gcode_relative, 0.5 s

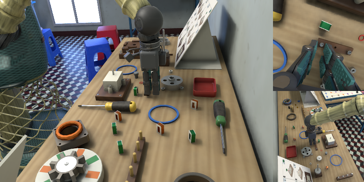R 694 -671 28, 0 0 -100, 35 94 0, 17. Camera 562 -1341 423, 10 86 -51, 98 -16 -8

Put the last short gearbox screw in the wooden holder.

G91 G1 X-14.0 Y0.5 Z50.9 A-0.2 B-0.1 C-7.9 S32.1
